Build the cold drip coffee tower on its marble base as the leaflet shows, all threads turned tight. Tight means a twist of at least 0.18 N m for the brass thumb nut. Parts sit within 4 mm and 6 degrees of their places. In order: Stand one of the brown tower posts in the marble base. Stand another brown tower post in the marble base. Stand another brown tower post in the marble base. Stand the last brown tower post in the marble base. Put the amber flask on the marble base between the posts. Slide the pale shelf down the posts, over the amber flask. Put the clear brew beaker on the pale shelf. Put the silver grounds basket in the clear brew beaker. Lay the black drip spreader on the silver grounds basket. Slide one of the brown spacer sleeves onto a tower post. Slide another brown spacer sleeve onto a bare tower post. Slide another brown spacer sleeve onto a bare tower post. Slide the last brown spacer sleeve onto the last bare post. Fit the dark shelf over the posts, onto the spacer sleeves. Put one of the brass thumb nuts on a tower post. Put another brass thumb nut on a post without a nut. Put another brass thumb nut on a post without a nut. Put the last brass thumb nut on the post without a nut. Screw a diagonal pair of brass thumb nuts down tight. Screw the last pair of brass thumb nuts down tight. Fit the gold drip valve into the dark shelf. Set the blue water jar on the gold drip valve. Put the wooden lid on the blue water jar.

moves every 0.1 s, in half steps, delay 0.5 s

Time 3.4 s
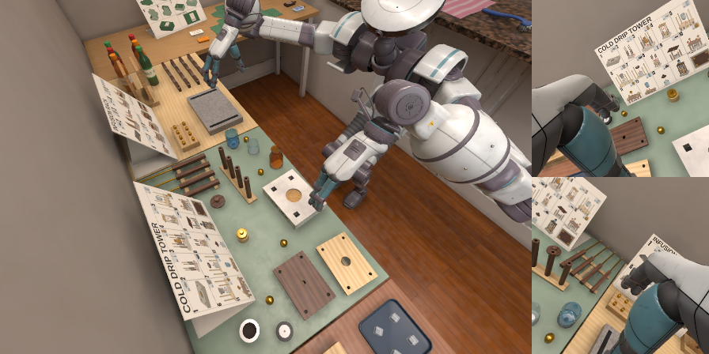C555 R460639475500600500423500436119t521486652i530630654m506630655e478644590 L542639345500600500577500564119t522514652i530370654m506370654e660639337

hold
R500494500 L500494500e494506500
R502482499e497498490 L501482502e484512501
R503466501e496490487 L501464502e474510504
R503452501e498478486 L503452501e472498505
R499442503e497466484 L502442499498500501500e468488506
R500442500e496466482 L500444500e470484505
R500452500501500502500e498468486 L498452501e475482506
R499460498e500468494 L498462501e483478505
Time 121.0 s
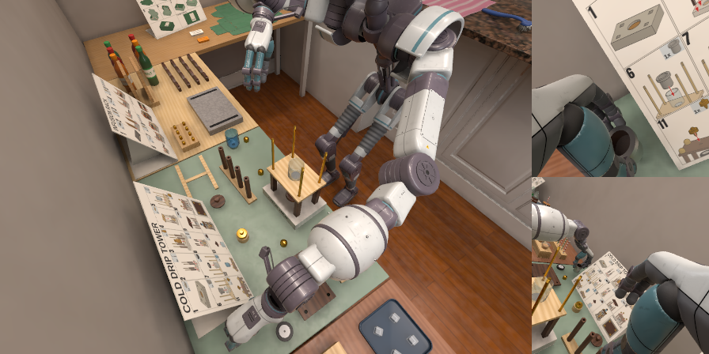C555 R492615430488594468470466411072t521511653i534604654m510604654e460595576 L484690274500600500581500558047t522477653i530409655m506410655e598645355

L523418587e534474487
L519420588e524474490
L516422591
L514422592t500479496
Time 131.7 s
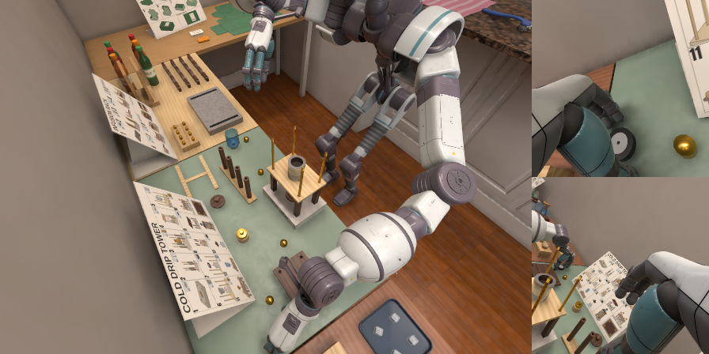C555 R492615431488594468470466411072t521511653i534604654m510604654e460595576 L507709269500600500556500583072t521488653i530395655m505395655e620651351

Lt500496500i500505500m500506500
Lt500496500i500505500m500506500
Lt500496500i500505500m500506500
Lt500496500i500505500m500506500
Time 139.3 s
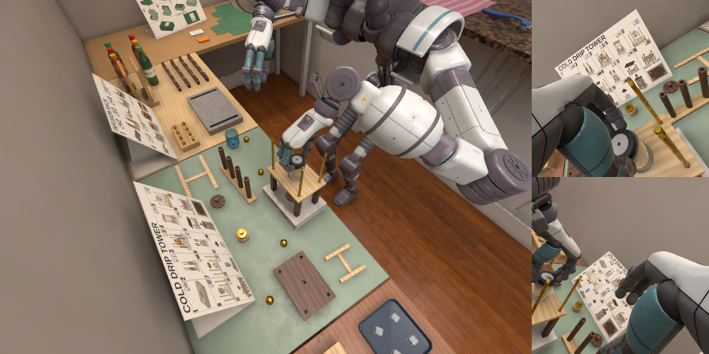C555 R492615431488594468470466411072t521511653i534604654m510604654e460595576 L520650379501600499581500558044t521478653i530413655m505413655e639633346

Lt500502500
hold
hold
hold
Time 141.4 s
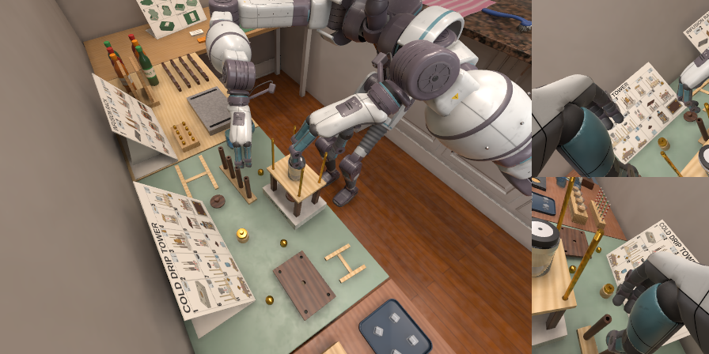C555 R480661388500600496490496401037t522530653i534587654m509587654e457609531 L528611347480598496595520525069t521487653i529398655m505397655e658623347

L612520483499518509500
R499502498 L586516487500514506500
L544510494
hold
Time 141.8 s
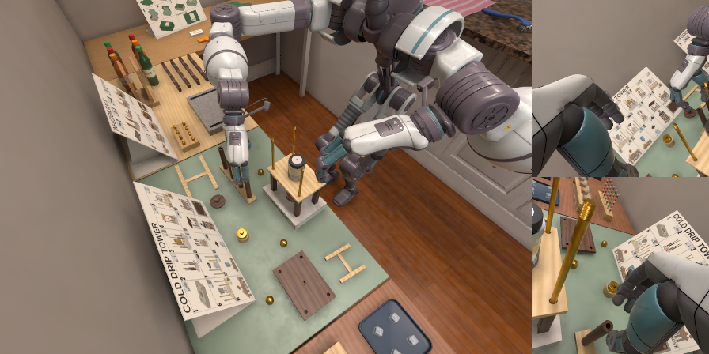C555 R478668382500600501493501400039t521529653i534588654m509588654e459613521 L542613337472596497595528512069t521487653i529397655m505397655e678622352

hold
hold
hold
hold
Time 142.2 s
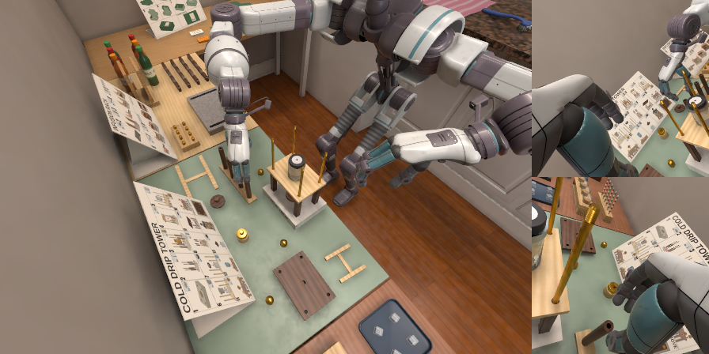C555 R479668382500600500493500400040t521528653i534588654m509588654e459613521 L562615335466594498594535501069t521487653i529398655m505397655e705611365

R504498499 L503500501
R503498497 L503500501
R505498496
hold
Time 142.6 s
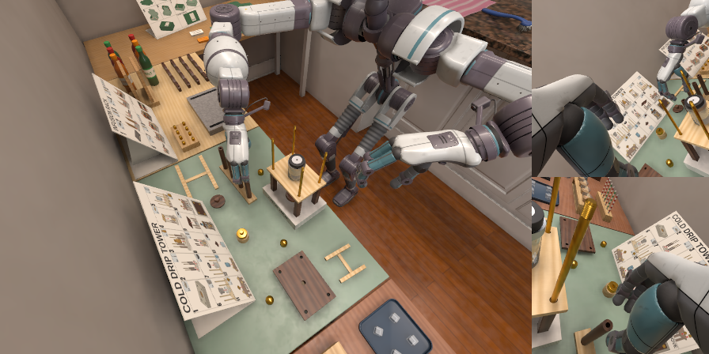C555 R478668382500600500493500400040t521528653i534588654m509588654e459613521 L561616335466594499594534501069t521487653i529398655m505397655e706610366

hold
hold
R496526501
R494550502
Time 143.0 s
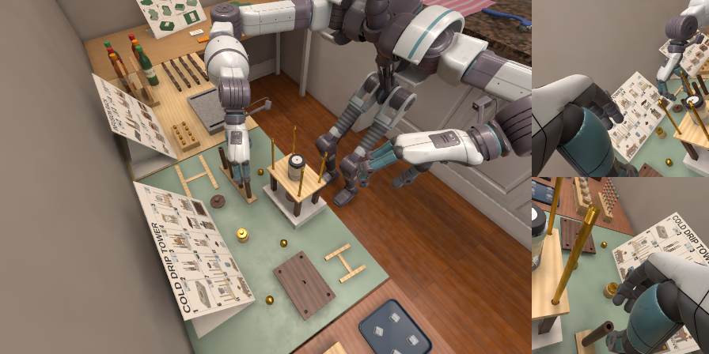C555 R479668382500600500493500400040t521528653i534588654m509588654e459613521 L562616335466594499594534501069t521487653i529398655m505397655e707609367

R497566503
R498556501e499524504
R501554502e500522500
R500550500e500522500
R500552500e501528497
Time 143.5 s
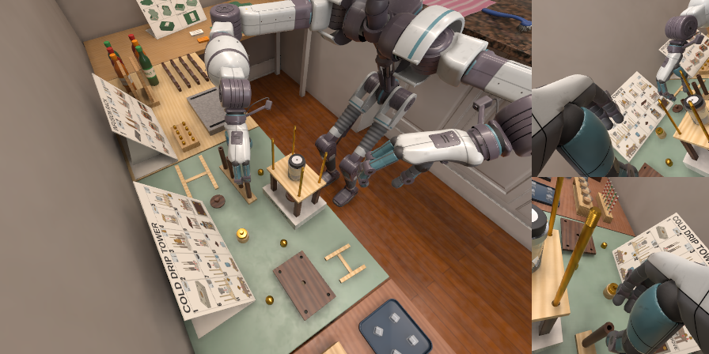C555 R479669381500600500493500400040t521528653i534588654m509588654e459613520 L562616335466594499594534501069t521487653i529397655m505397655e707609367

R500548500e502526499
R500532500e501514497
hold
hold
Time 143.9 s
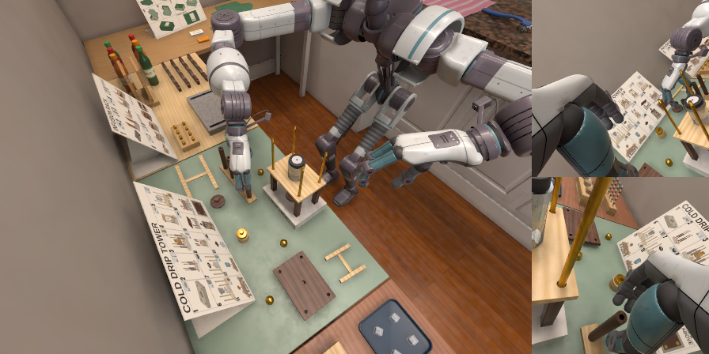C555 R478681382500600500493500400040t521528653i534588654m509588654e459619521 L562616335466594499594534501069t521487653i529397655m505397655e707609367

Rt500503500i500499500m500499500
R500500500t500506500i500496500m500496500
hold
Rt500505500i500496500m500496500
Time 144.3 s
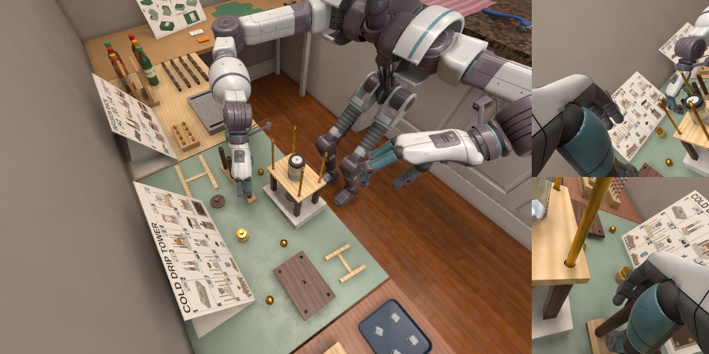C555 R478690382500600500493500400040t521528653i534588654m509588654e460624520 L562616335466594499594534501069t521487653i529398655m505397655e707609367

Rt500504500i500496500m500496500
Ri500496500m500496500
Rt500503500i500496500m500496500
Rt500504500i500496500m500496500
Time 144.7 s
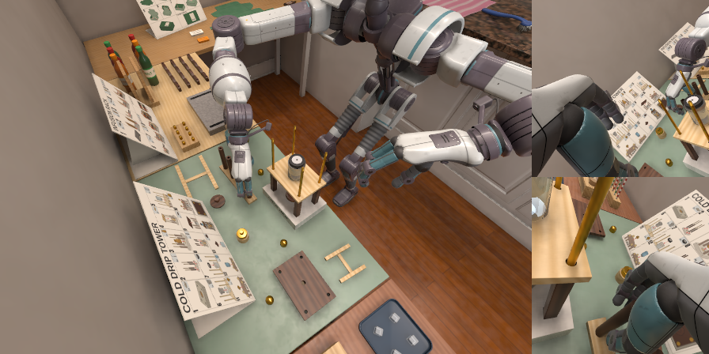C555 R478690382500600500493500400036t521530653i534587654m509587654e460623520 L562616335466594499594534501069t521487653i529398655m505397655e707610367

Rt500504500i500496500m500496500
Rt500504500i500496500m500496500
Rt500504500i500496500m500496500
Rt500504500i500496500m500496500
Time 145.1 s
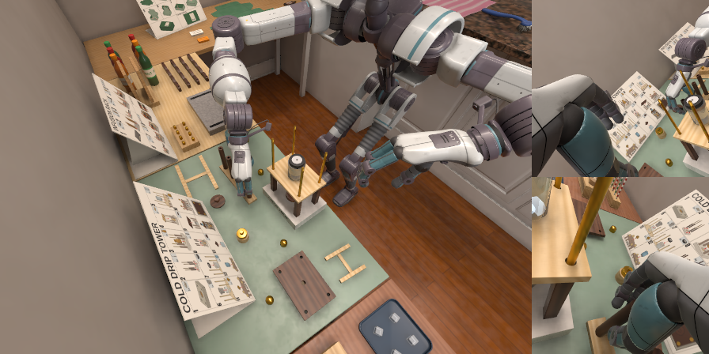C555 R478690382500600500493500400025t521536653i534582654m509581654e460624520 L562616335466594499594534501069t521487653i529398655m505397655e706610367

Rt500499500i500501500m500496500
Rt500499500i500501500m500496500
Rt500505498i499498499m500500499
Rt501510498i499495499m500499499
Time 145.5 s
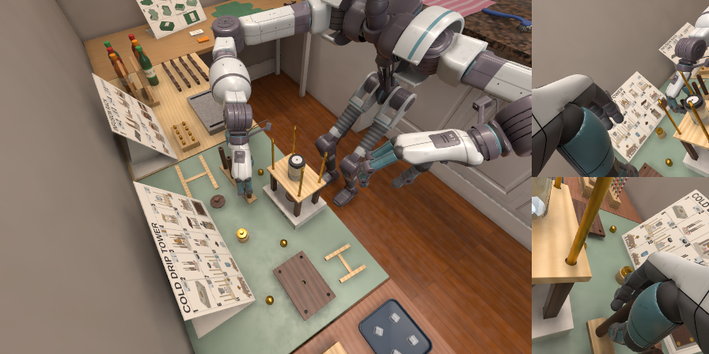C555 R478690382500600500493500400016t522540653i534577654m509576654e460624520 L562616335466594499594534501069t521487653i529398655m505397655e706610367

Rt500507498i499496499m500500499
Rt500504499
Rt501505499m499498499
Rt501506499i500495499m499497499
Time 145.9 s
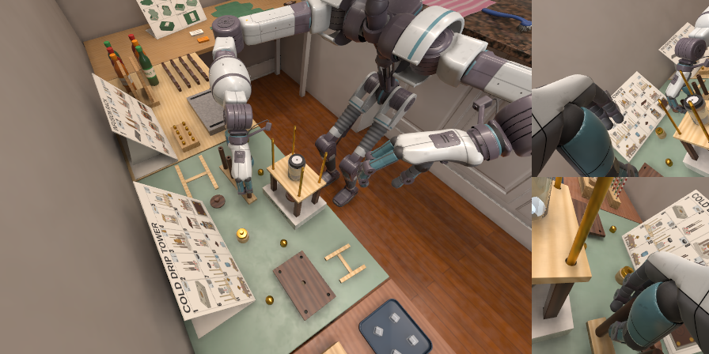C555 R478690382500600500493500400014t521540654i534576655m509572654e460624520 L562616335466594499594534501069t521487653i529398655m505397655e706610367

Rt501507498
Rt501507498
Rt501508498i499494499
Ri498493498
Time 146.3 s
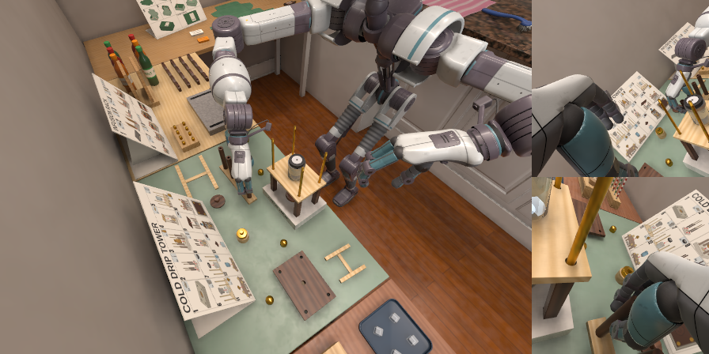C555 R478690382500600500493500400011t521543653i533576655m509573654e460624520 L562616335466594499594534501069t521487653i529398655m505397655e706610367

R498502501
Rt502509498m500498500
hold
Ri499493498
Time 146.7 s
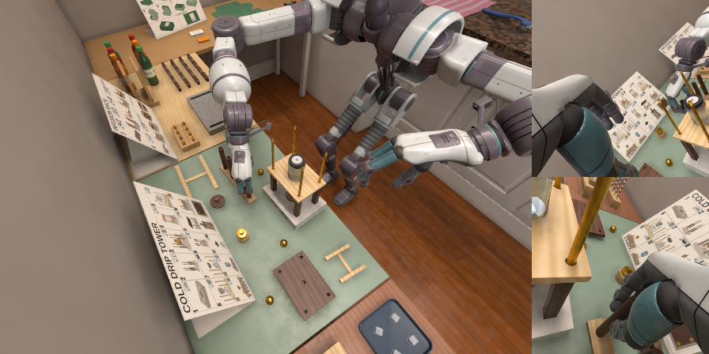C555 R478690382500600500493500400009t521544653i534576655m508571653e460624520 L562616335466594499594534501069t521487653i529398655m505397655e706610367

hold
Rt502510497
R500484500t502511497i499492498m500498499
R500450500
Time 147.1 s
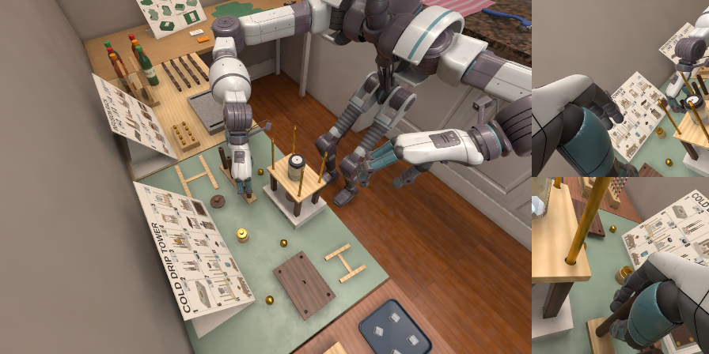C555 R478690382500600500493500400009t521544653i534575655m508571653e460624520 L562616335466594499594534501069t521487653i529398655m505397655e707610367

R504414499i498491497
R509396501e499446503
R516392503e500442500
R518390503e502438499
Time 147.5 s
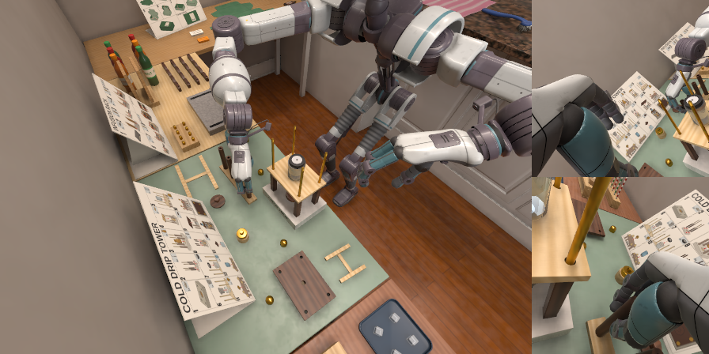C555 R478690382500600500493500400008t521544653i534575655m508570654e460624520 L562616335466594499594534501069t521487653i529398655m505397655e706610367

R520392502e503446497
R520390502e505444496
R518394503e506442500
R518388503
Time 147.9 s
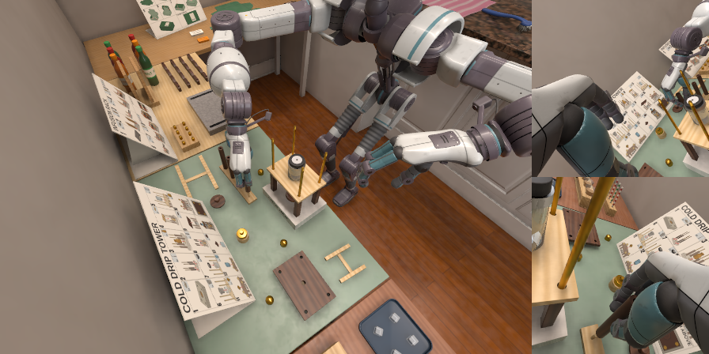C555 R479676382500600500493500400008t520544653i534575655m508570653e459617521 L562616335466594499594534501069t521487653i529398655m505397655e706610367

R520388502
R522388504e512444492
R524384503e515438493
R531384505e517438493
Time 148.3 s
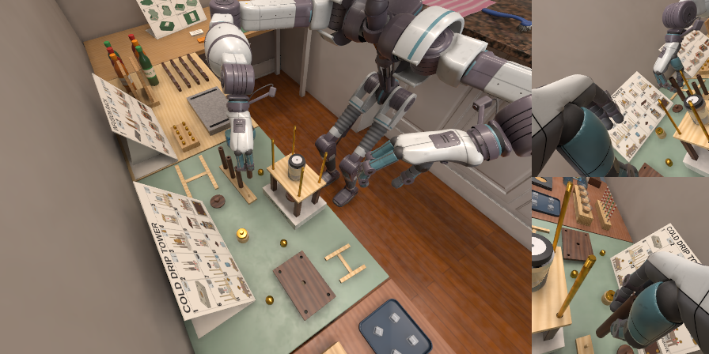C555 R483655383500600500493500400008t520544653i534575655m508570653e460606521 L562616335466594499594534501069t521487653i529398655m505397655e706610367

R540400506e517444493
R547426508t504510497
R551462509
R550494507
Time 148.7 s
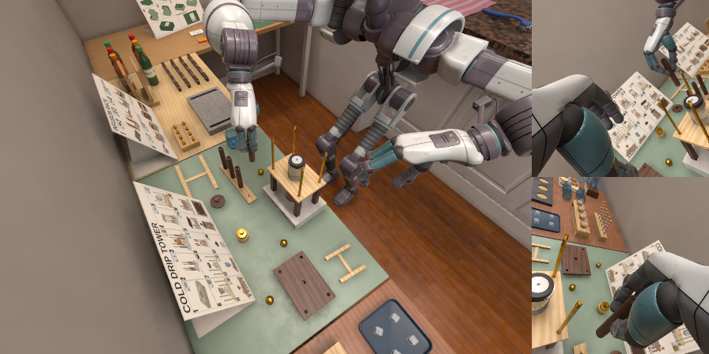C555 R486632383500600500493500400008t520544653i534575655m508570653e462594520 L562616335466594499594534501069t521487653i529398655m505397655e707609367

R539510504
R520510502
Ri498490497m501500500
R500500500
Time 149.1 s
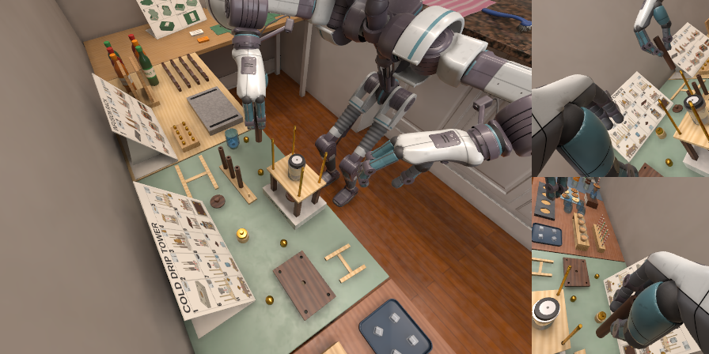C555 R494612385500600500493500400008t520544653i534575655m508570653e465583519 L562616335466594499594534501069t521487653i529398655m505397655e706610367

hold
R500500500497500499500
R499504503492500496500
R500506506489500493500
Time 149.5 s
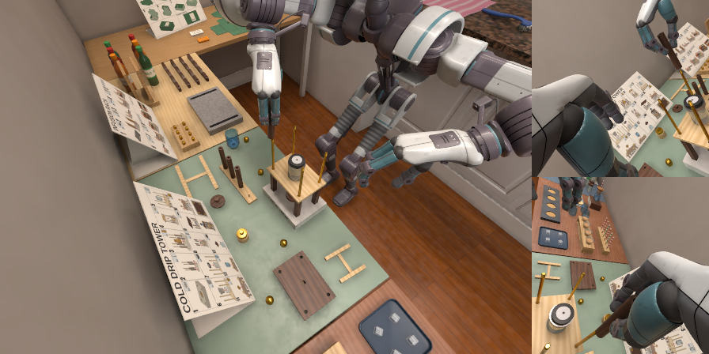C555 R502612386500600500493500400008t521544653i534575655m508570653e465582518 L562616335466594499594534501069t521487653i529398655m505397655e706610367

R500506506492500494500
R499502503
hold
hold
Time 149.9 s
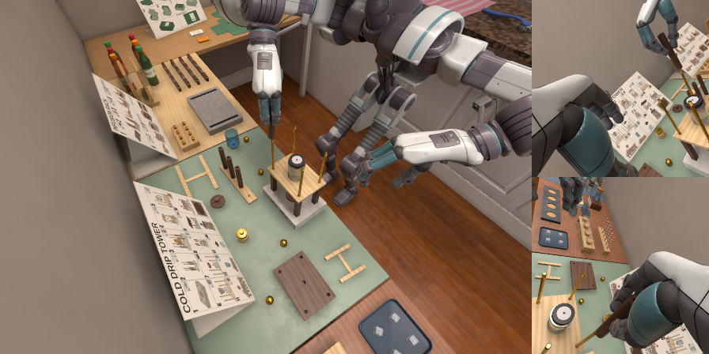C555 R502612386500600500493500400008t521544653i534575655m509570653e465582518 L562616335466594499594534501069t521487653i529398655m505397655e706610367

hold
hold
R499502503
R501504502497500499500
